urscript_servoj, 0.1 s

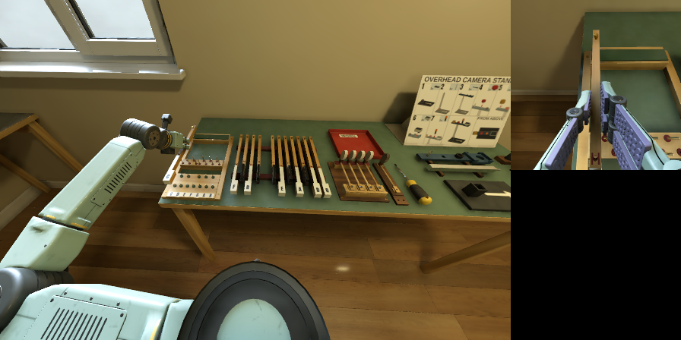R joints -88 87 80 105 102 55 -15, 799 280 84, 72 -5 -69, -7 -100 -1, 12. Torso joints 567. Camera 236 -2 517, 69 -1 -73, -2 -100 0
servoj([-1.5402, 1.5131, 1.4024, 1.8352, 1.7816, 0.9616, -0.2596])
rq_move(230)
set_torso([0.567])

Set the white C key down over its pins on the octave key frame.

servoj([-1.5415, 1.5062, 1.4102, 1.8370, 1.7898, 0.9561, -0.2599])
rq_move(240)
